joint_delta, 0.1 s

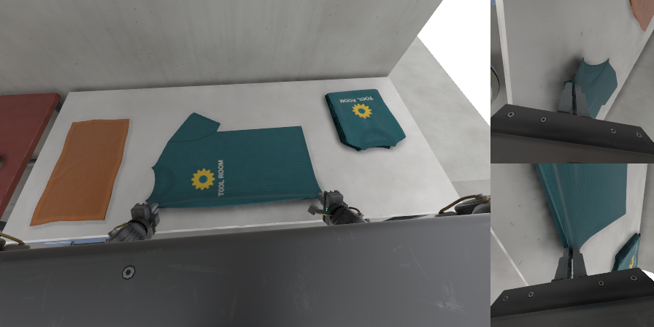R joints 25 52 -112 112 61 -51 -37, 345 -316 844, 67 -1 -74, 74 0 67, 5. L joints 25 52 -112 112 59 -49 -36, 350 318 844, 68 0 -73, 73 -1 68, 4. Torso joints 916. Base. Camera 114 -5 1592, 47 -4 -88, -7 -100 0

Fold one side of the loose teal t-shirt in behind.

R478484489473544526483502 L475485496474539527484496 B500500500
